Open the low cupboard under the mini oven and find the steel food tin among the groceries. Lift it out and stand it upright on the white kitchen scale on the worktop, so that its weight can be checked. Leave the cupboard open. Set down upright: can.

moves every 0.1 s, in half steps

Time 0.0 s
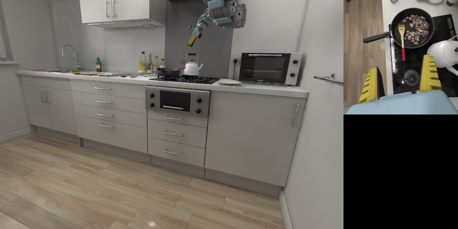C516 R538465672451586515525498597092e586421609

hold
R515498510506498501500
R538494530516496504500
R560492544525496509500
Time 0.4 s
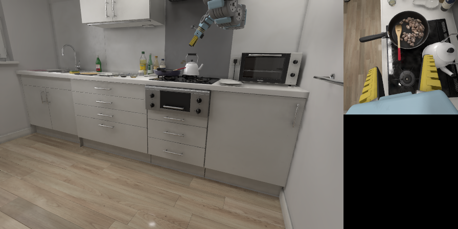C516 R544464676449584520523491597092e589423609

R568492551531496510500
R575498550535496510500
R576500544536496509500
R580504533538498505500
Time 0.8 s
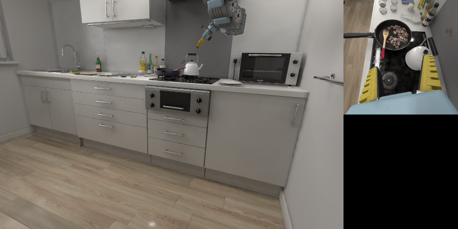C516 R561464686443572539521467592092e600433607

R575512521538500501500
R569518508536502497500
R562524500532504495500
R555526491530506496500
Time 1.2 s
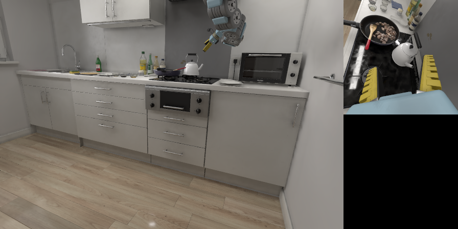C516 R575468687445561557521444580092e603450600

R550528484526506494500
R546532478523506492500
R544532474522506489500
R547536464521508486500
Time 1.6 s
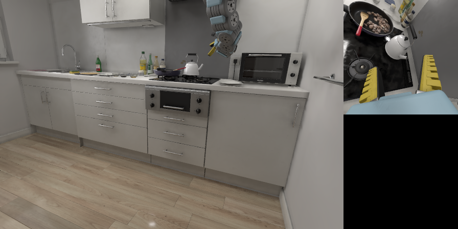C516 R587474682452553570520429568092e598467593

R546542454522508485500
R549546445521508482500
R554548434520510479500
R554546427519510478500
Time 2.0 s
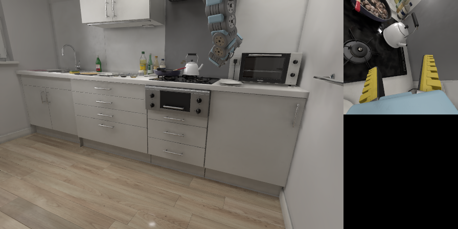C516 R598484668465547581514417554092e591484582

R554546422514508478500
R555540421512506479500
R558538420512506479500
R556538419509506480500e512550432
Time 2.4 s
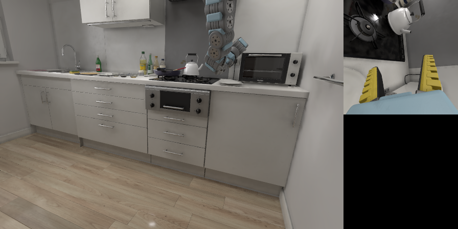C516 R611493651477543587502411545092e589497568

R558534420506504481500
R559534418503504481500
R559532418503504481497e529538429
R557534417502504483500e548544412
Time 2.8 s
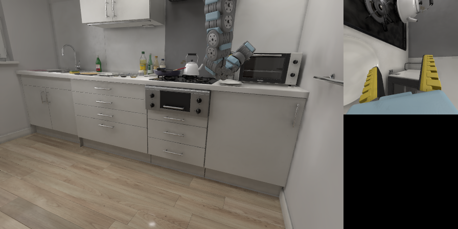C516 R624500632486543589491410542089e594506552

R558530415500504484493e558540397
R557530413500502484500e552532396
R555530412500502484495e543524396
R551532411497504485500e528518408
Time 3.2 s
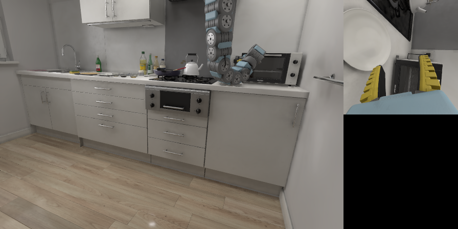C516 R636507613494545589480412543080e605513530

R549530411495504484495e513514423
R546530411495504484500e504514429
R547532410495504484495e502512430
R543534409494504485500
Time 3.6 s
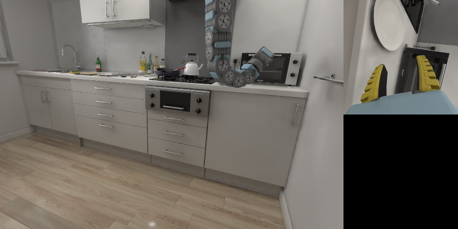C516 R646514593502548588471416546071e606517513

R541536408493504485495
R537538408493506485500
R535540407490506485495
R533542406488506484500
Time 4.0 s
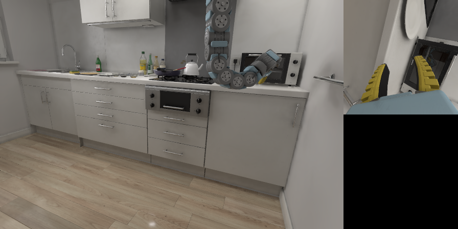C516 R654523572512553584464423553062e603519498

R535540407488506484495e485502432
R530542407487508486500e480500432
R529542404485510485494
R524546406485510485500
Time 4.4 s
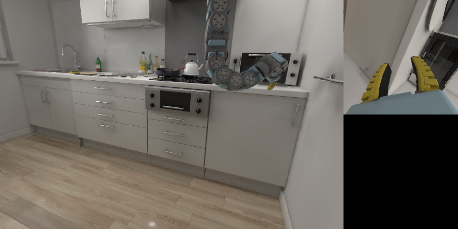C516 R661532551523558578459433562053e599519484

R522548405484510484495
R520546406484510484500
R520544406482510483495
R516546404480512482500e458494447
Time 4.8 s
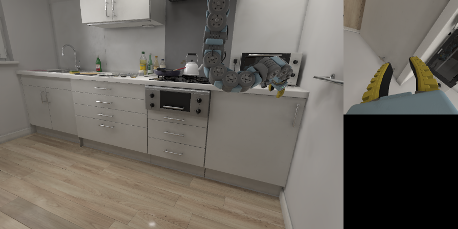C516 R665542531536564568456447573045e591520473

R516546404480514482497e454492450
R513548402480514482500
R513546402480514482500
R510546403477514483500
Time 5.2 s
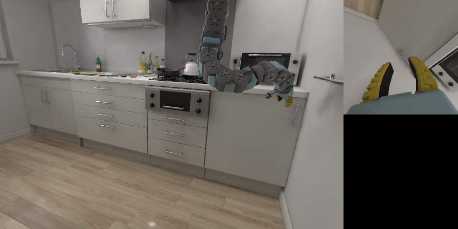C516 R668552509550567554458464583043e581519463

R510544403477516483500
R507544404478516481500
R506544405477516480500e458496477
R505540412477516483500
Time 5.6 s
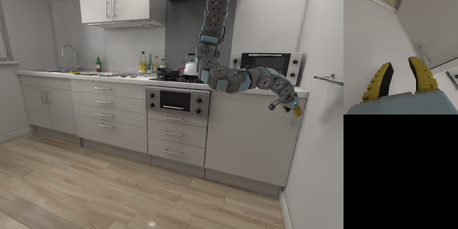C516 R670562488564567537464484592043e572518458

R503536420479514484500
R501532432483512486500
R502526442485512490500
R503518461489508492500
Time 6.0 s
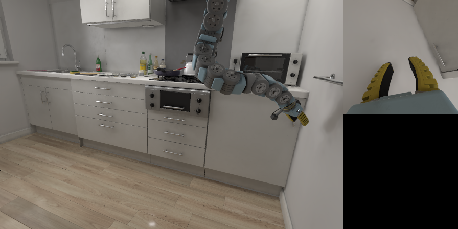C516 R670568473572565523471498596043e566519455

R503506486
hold
hold
hold
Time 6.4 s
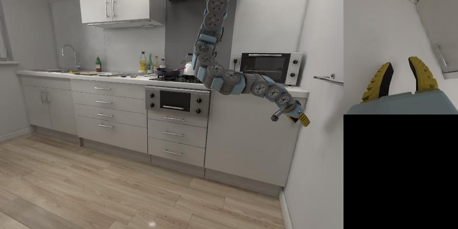C516 R670569472574564522472500596043e566519455

hold
B500500501
B503500509
B508500522
B513500537
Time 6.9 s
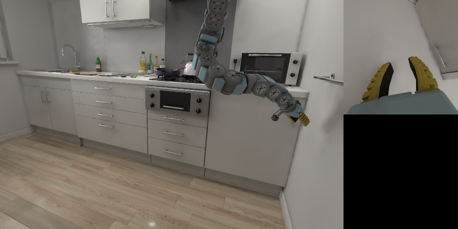C516 R672569476573564524469500595043e569519456

B518499549
B522498559
B524497567
B525496571
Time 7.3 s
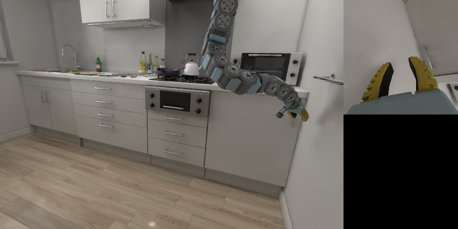C516 R685568497568564536453500588043e586519459

B525495572
B524493569
B522492563
B518493554
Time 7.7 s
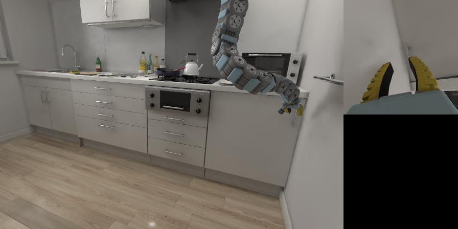C516 R694569523559564549436500576043e605519465

R500500500 B514494544
B509495530
B504497515
hold
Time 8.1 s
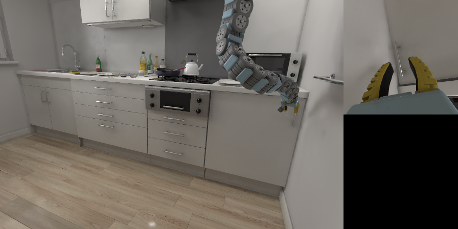C516 R695569535553564555428500570043e613519469

hold
hold
hold
R504502502
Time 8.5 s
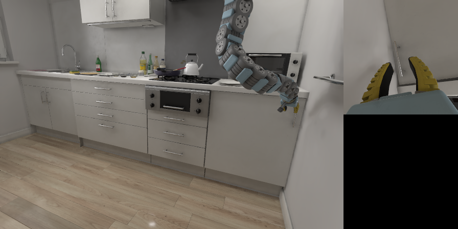C516 R695569535553564555428500570043e613519469

R525514513500498500500
R549526527500496500500
R567536536500496500500
R567544541498496499500
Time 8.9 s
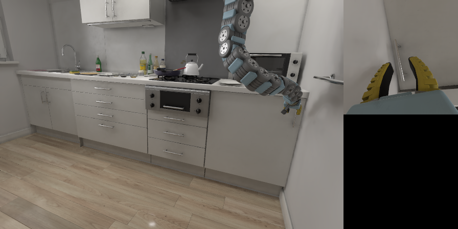C516 R705574540552564557426500568043e622523475

R562544541497496501500
R551544539497498501491
R543540535
R528538531
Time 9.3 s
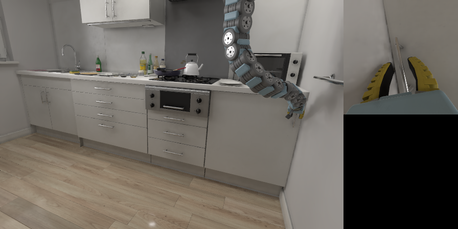C516 R716583549550564558424500566035e633528488

R523530524
R516522520
R508516507
hold
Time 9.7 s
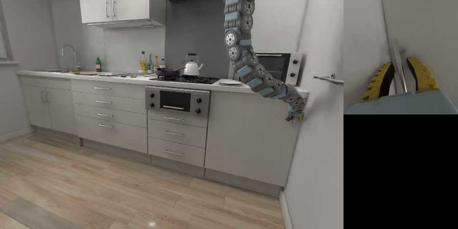C516 R720588553551564558425500566035e637530495

hold
R501498503500500500465
hold
R500500500
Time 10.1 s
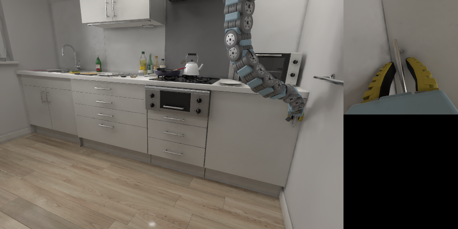C516 R720588553551564557425500566022e637530495

hold
hold
hold
hold
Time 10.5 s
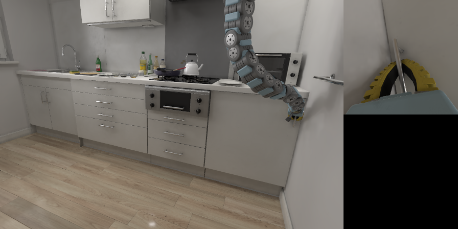C516 R720589554551564557425500566001e637530495

hold
hold
R495498488499504502500
R493500471499510502500
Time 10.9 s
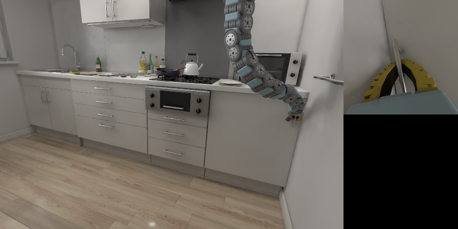C516 R720588553551564557426500567000e636530495

R486500451499518502500
R476500432497524501500
R463500418498528499500
R450500413501530498500
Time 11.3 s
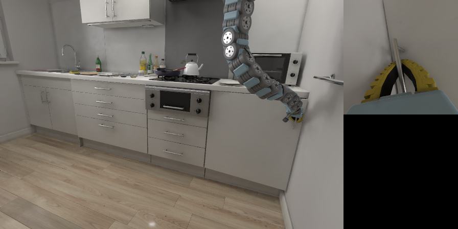C516 R715588541560565547438500578000e627530486

R437502415503532499500
R432502420502532501500
R428502424502530501500
R428502427502530501500
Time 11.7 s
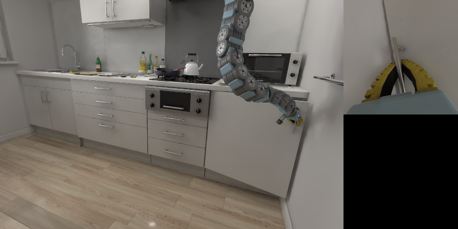C516 R702588522570564532458500591000e605534481

R511502522500494500500
hold
hold
hold
